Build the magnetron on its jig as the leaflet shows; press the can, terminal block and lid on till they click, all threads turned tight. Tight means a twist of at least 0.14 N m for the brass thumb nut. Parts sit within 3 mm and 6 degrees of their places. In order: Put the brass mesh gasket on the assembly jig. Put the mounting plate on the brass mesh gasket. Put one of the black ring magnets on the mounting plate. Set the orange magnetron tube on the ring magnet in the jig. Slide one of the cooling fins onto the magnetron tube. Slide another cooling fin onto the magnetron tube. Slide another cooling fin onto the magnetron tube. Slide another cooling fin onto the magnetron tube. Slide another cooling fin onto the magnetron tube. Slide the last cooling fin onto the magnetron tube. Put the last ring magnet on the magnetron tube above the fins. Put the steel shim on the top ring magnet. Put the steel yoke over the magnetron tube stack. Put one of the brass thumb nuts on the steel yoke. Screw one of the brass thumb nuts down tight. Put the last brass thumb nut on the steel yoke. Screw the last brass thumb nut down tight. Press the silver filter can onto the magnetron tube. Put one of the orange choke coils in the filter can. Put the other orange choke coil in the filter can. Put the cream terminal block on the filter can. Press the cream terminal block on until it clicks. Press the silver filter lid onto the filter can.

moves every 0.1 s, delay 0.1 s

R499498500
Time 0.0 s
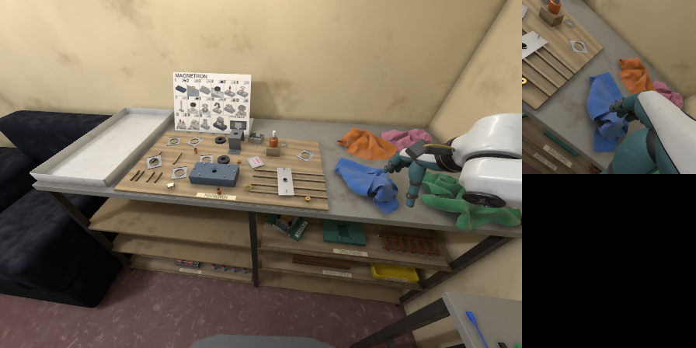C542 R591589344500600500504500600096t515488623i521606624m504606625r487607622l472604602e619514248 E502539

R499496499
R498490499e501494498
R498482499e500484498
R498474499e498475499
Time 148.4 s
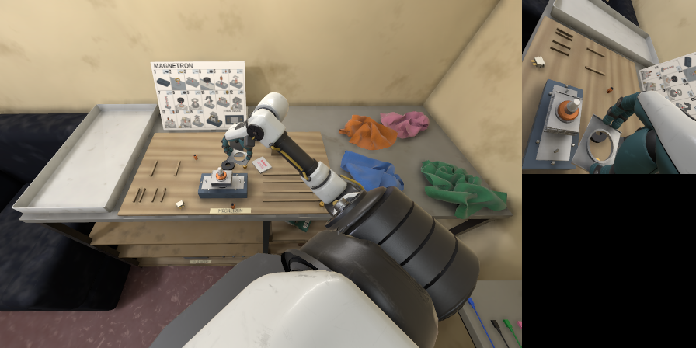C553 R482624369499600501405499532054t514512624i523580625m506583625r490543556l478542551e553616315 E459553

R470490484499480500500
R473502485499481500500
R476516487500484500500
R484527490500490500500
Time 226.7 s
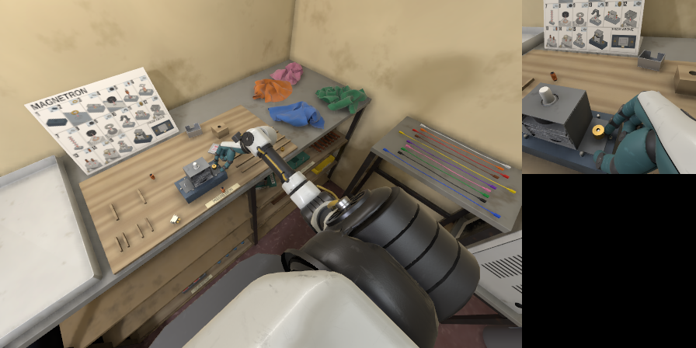C553 R461650381451576458435500576011t515528625i515566626m506543574r490540566l479539560e538618314 E459553

R486498495i499500500
R490499484t501500500i500501500
R487499482
R487500486t507498501
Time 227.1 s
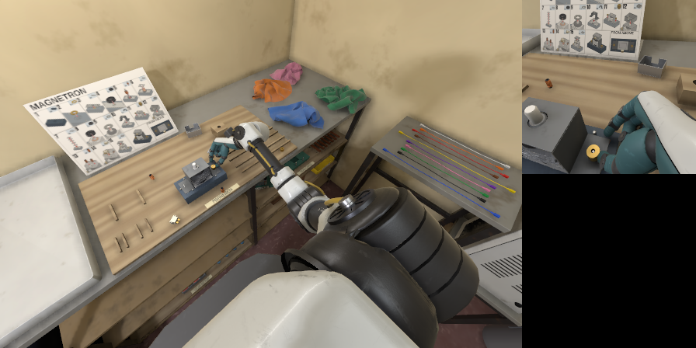C553 R456649382452577458435500576009t507530623i515565625m506543574r490540566l479539560e534619313 E459553

R489502489t513497502
Rt517497502
Rt520497502
Rt522497502
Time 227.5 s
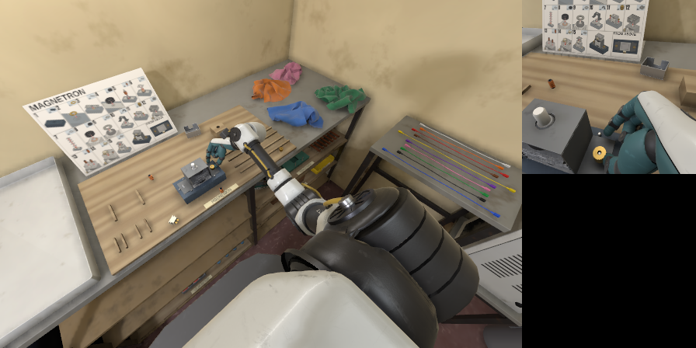C553 R454649381453578459434500575010t503530622i515565625m506543574r490540566l479539560e532620312 E459553

R496503485t525497502
R503504477498501503500t527498502
R508503478t526501501
R515500496499501502500t502503500
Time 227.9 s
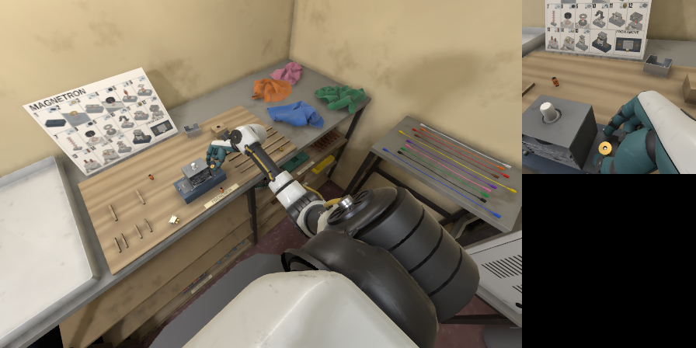C553 R456650376452577458434500576012t523528624i515565625m506543574r490540566l479539560e538622309 E459553

R516499504t500498501
R520499504t494498501
R511499510t491500500
R490499524t492500500i500495499
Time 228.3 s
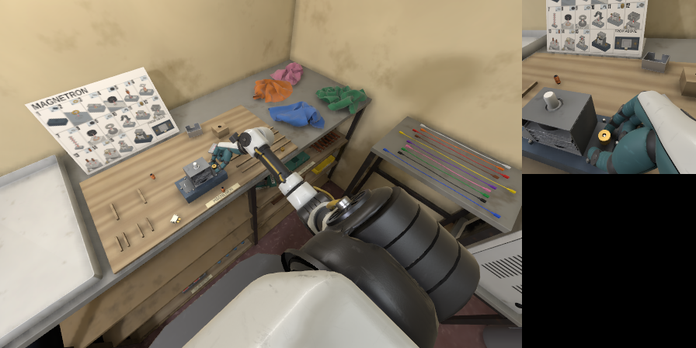C553 R463650377450575457435500576014t522528625i515569626m506543574r490540566l479539560e544620311 E459553

R477498523
R482497504i500499500
R490499487
R489500481t502503499
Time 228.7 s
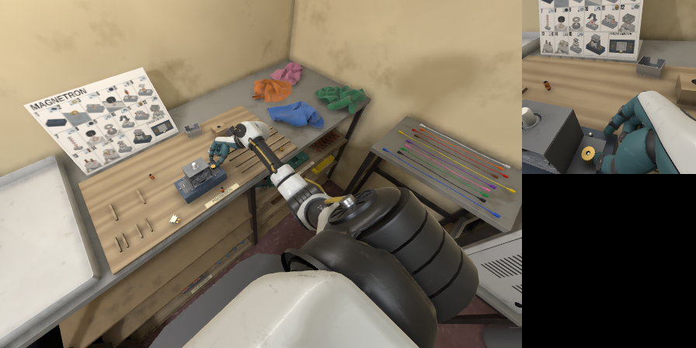C553 R457650383450575457435500576013t512527625i515565625m506543574r490540566l479539560e535618314 E459553

R491501478t505501500
R499502473t509500501
R507503476t514498502
R511502491t514498502
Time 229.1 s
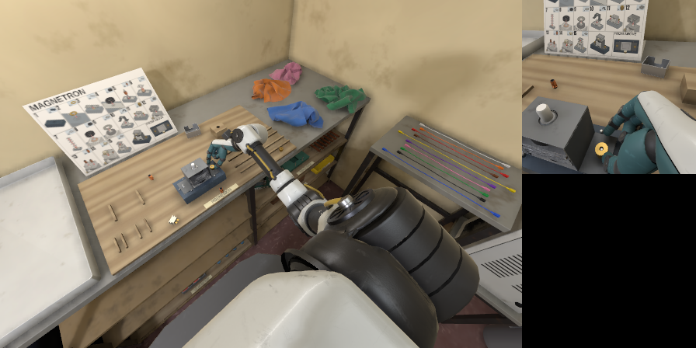C553 R456650376451576457434500575010t512529624i516565626m506543574r490540566l479539560e537622309 E459553

R516499505t502499500
R521499506t497500500
R512500511t496500500
R491499524i500495499
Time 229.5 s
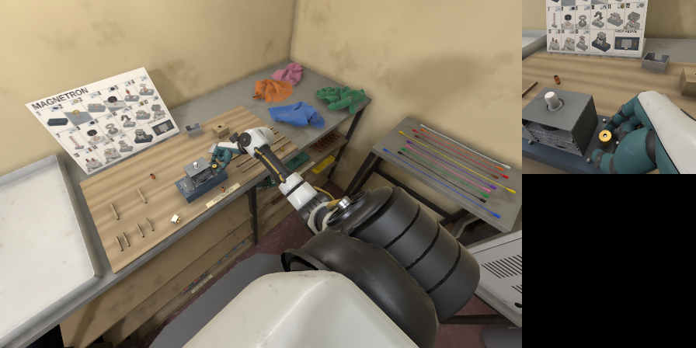C553 R463650378450575457435500576013t516528624i515569626m506543574r490540566l479539560e545620312 E459553

R477497523i499496499
R480497504i500499500
R489499487
R488500481i500501500
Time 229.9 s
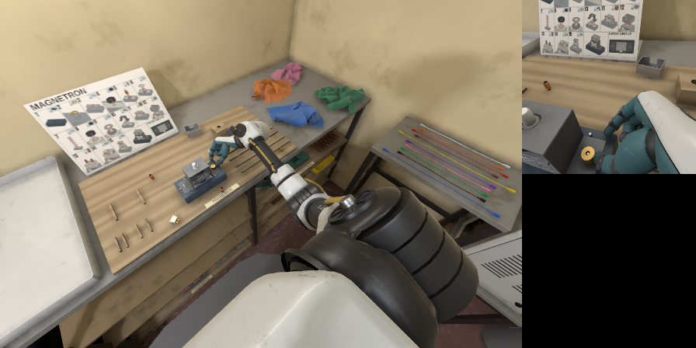C553 R457650383450576457435500576012t512527624i515565625m506543574r490540566l479539560e535618314 E459553

R491501478
R500502472t510500501
R508504476t515497502
R511503490t516495503
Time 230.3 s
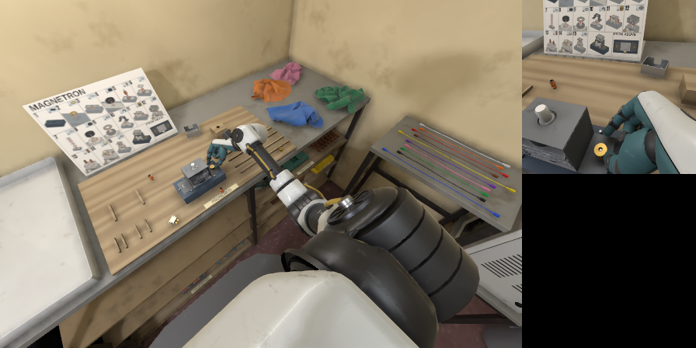C553 R456650376451576457434500575009t511530623i515565625m506543574r490540566l479539560e537622309 E459553

R516499505t503498501
R520499505t498500500
R519499501t496500500i500497500
Ri500495499
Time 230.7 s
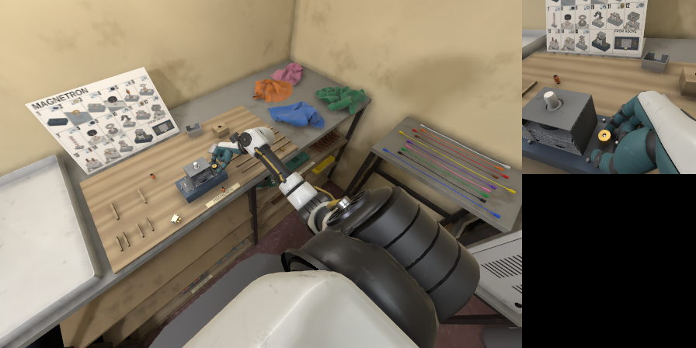C553 R463650377450575457435500576013t517528625i515569626m506543574r490540566l479539560e546620311 E459553

Rt498500500i500495499
hold
Ri500495499
R498498501
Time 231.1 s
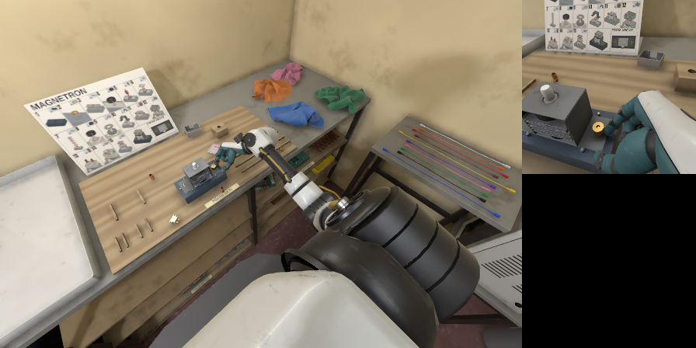C553 R464650377450575457435500576012t515528625i515566626m506543574r490540566l479539560e546620311 E459553

R487499515500500499500
R475498527501500498500
R477497516i499500500
R487498495i500502500
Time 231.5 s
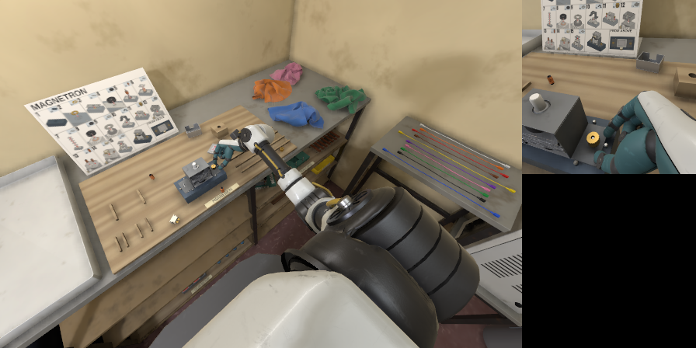C553 R458650384451576457435500576010t515528625i515563625m506543574r490540566l479539560e535618316 E459553

R491499482
R488499480t503500500
R494501476t507498501
R504502473t513496502
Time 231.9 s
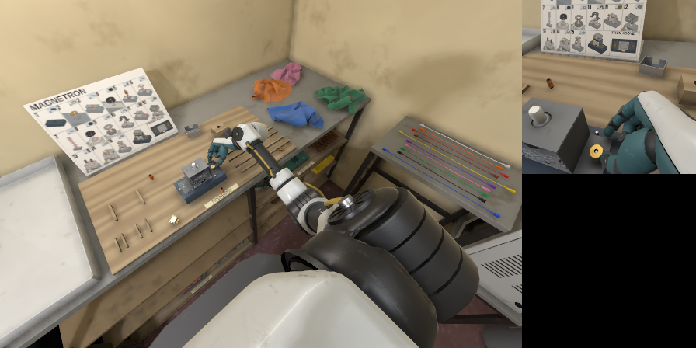C553 R455649380452577459435500576007t504532622i516564625m506543574r490540566l479539560e534620311 E459553

R510503482t516495502
R514500500t505499501
R519499507t499500500
R520499507t496501500i499498500
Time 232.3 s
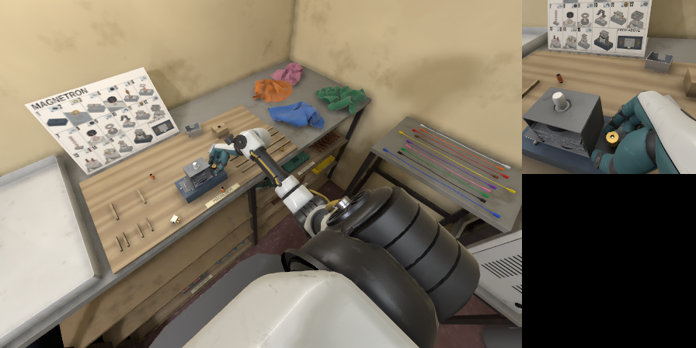C553 R460650377451577458435500576013t519527625i515568626m506543574r490540566l479539560e543621311 E459553

R503500517
R482498527i500493499
R476497514
R485498494i500499500
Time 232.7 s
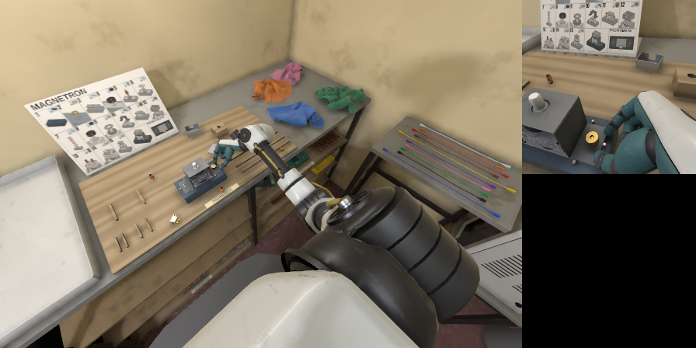C553 R458650384451576458435500576011t515528625i515565625m506543574r490540566l479539560e534618315 E459553

R490499483i500501500
R488499481
R495501476t508498501
R505503472t513497502
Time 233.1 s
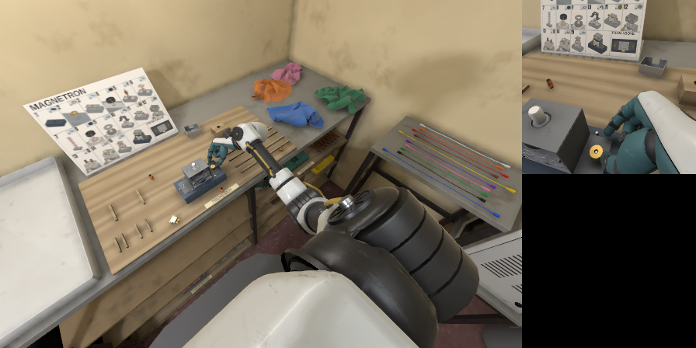C553 R455649380452577459435500576008t504532622i515565625m506543574r490540566l479539560e534620311 E459553

R511503483t516496502
R514499501t504499500
R519498507t499500500
R519499506t496501500
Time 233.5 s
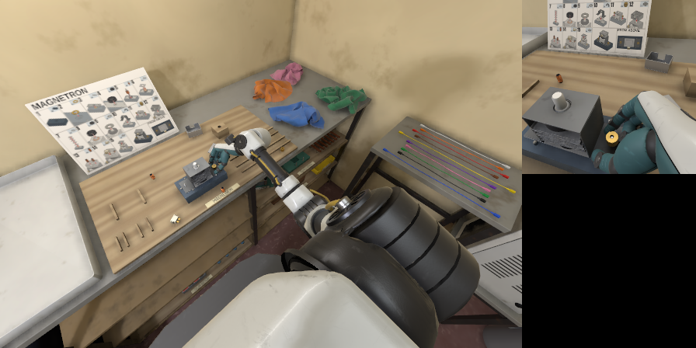C553 R460650377451577458435500576013t519528624i515568626m506543574r490540566l479539560e543621311 E459553

R502500516i500494499
R482498527i500493499
R477497515
R486498495i500499500
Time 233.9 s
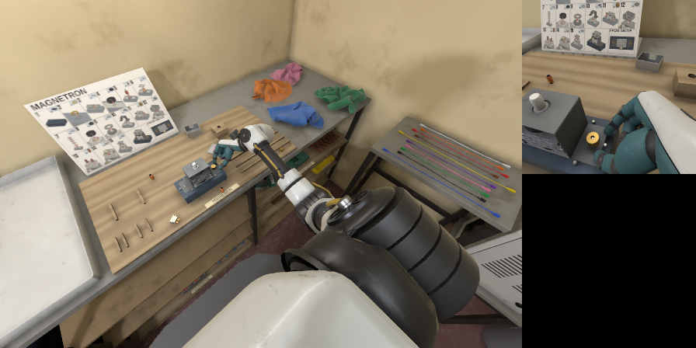C553 R458650384451576458435500576011t515529624i515565625m506543574r490540566l479539560e534618316 E459553

R491499483i500501500
R488500480
R495501476t508498501
R505503473t513496502
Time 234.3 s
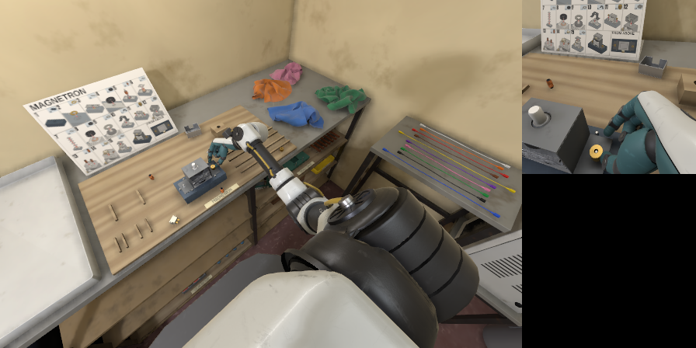C553 R455649380452577459435500576007t504532622i515565625m506543574r490540566l479539560e534620311 E459553

R511503483t516495503
R514499500t505499501
R519498507t499500500
R519499506t496501500
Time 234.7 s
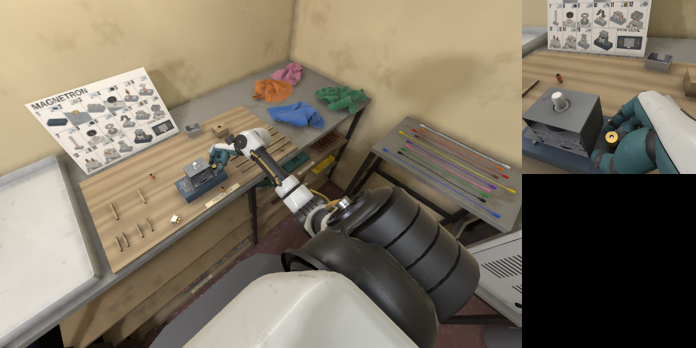C553 R460650377451577458435500576014t519527625i515568626m506543574r490540566l479539560e543621311 E459553

R502500516i500494499
R482498526t498500500i500493499
R477497515i500497500
R486498495i499500500
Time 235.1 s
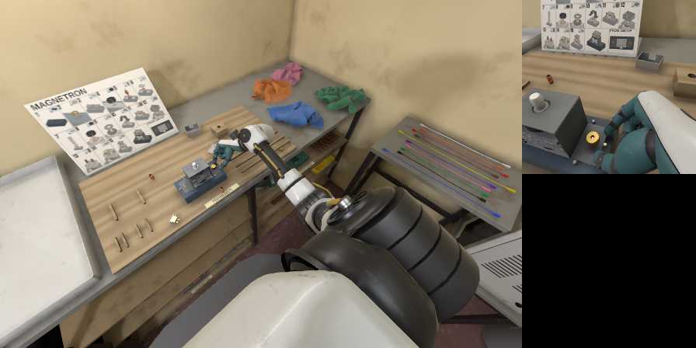C553 R458650384451576458435500576011t515528625i515564625m506543574r490540566l479539560e534618315 E459553

R490499483i500501500
R488500481t503500500
R495501476t507498501
R505503473t513497502
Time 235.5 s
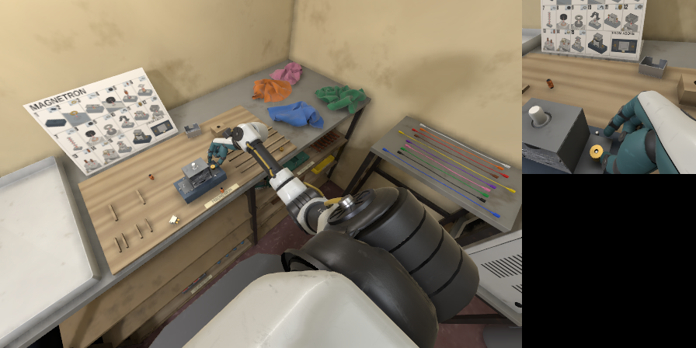C553 R455649380452577459435500576008t504531622i515565625m506543574r490540566l479539560e534620311 E459553

R511503483t515497502
R515499501t504499500
R519498507t499500500
R522499503t497500500
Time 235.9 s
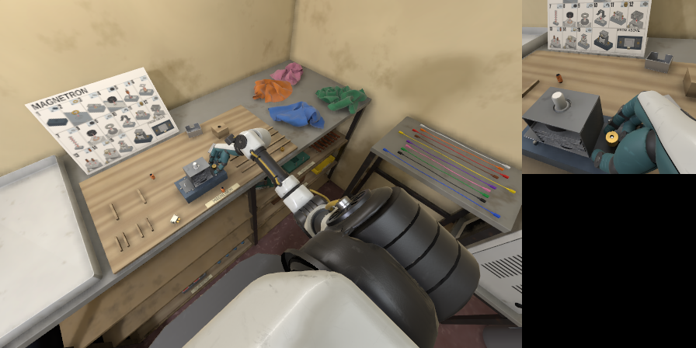C553 R460650377451577458435500576013t518528624i515569626m506543574r490540566l479539560e543621311 E459553

R517500499i500494499
Rt498500500i500492499
R501498497
Ri500493499
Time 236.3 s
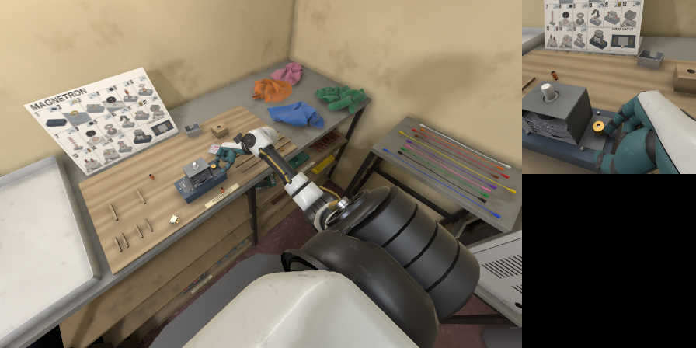C553 R464650377451576458435500576013t515528625i515569626m506543574r490540566l479539560e546620310 E459553

Ri500492498
R493499508i501492498
R480499525i501492498
R475498525
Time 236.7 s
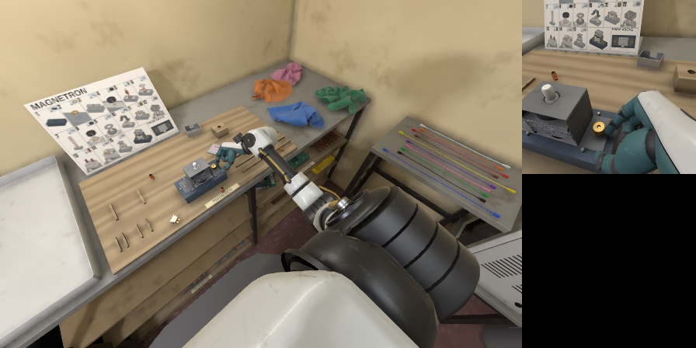C553 R463650379451576458435500576010t515528624i515563625m506543574r490540566l479539560e540619313 E459553

R482498505i499502501
R490499487i499504501
R489499482t502501500
R491500478i500502500
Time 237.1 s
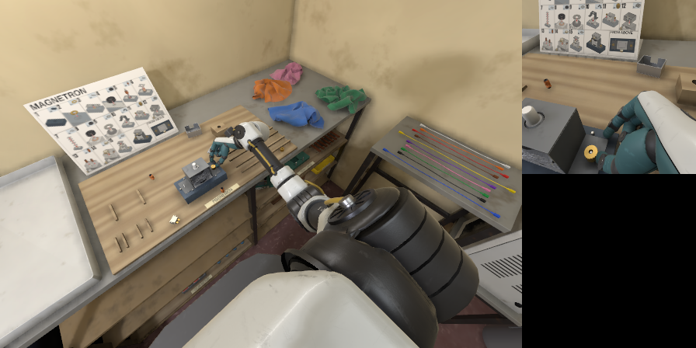C553 R457650382452577458435500576008t509530623i515564625m506543574r490540566l479539560e535619313 E459553

R500501473t509498501
R508503476t514495503
R512501492
R517499506t501499500
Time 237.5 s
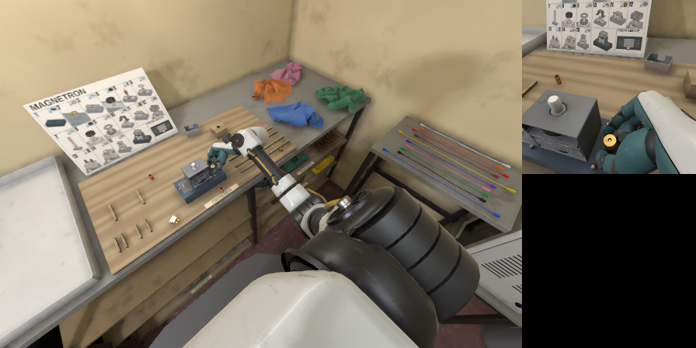C553 R458650375452577458435500576012t517528625i515566625m506543574r490540566l479539560e540622309 E459553

R521499506t498500500
R512500511
R491499524t498501500i500493499
R477497522
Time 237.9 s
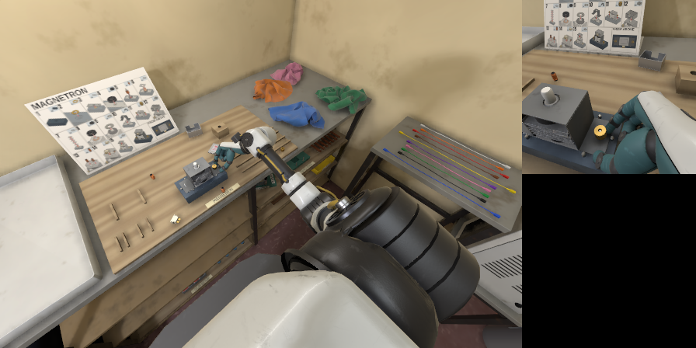C553 R463651379451576458435500576012t516528625i515566626m506543574r490540566l479539560e540619313 E459553

R480497504i499499500
R489499487i500501500
R489499482
R491500479t505499500
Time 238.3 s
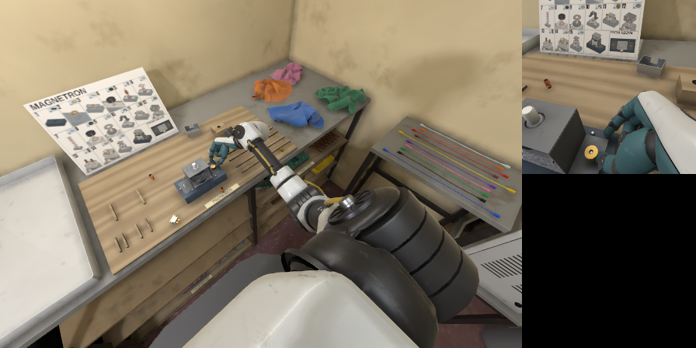C553 R457650382452577458435500576009t509530624i515565625m506543574r490540566l479539560e535619313 E459553

R500502473t510497501
R508503476t515495502
R512501492t512497502
R517498506t501500501
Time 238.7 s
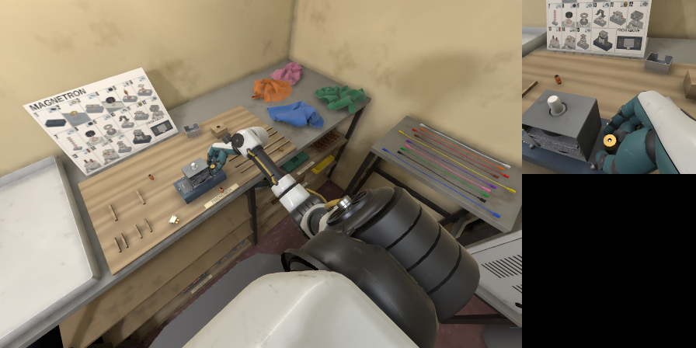C553 R457650375452577458435500576012t517528624i515566626m506543574r490540566l479539560e539622309 E459553

R521499505t497501500
R512500510i499496499
R491499524i500493499
R477498523t499500500i500495499
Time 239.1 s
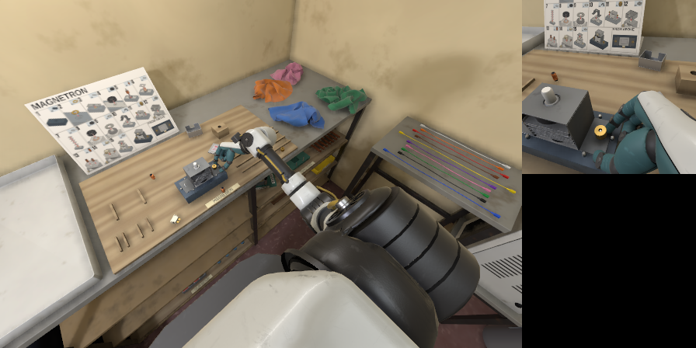C553 R462650379451576458435500576012t516528624i515567625m506543574r490540566l479539560e540619313 E459553

R481497504i500499500
R489499487
R489499482i500501500
R491500479t505499501
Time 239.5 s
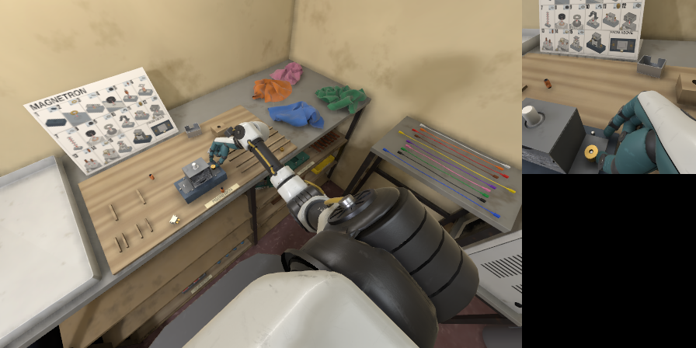C553 R457650382452577458435500576010t509530624i515565625m506543574r490540566l479539560e535619313 E459553

R500502473t510498501
R508503476t515496502
R512502491
R517498505t501500500
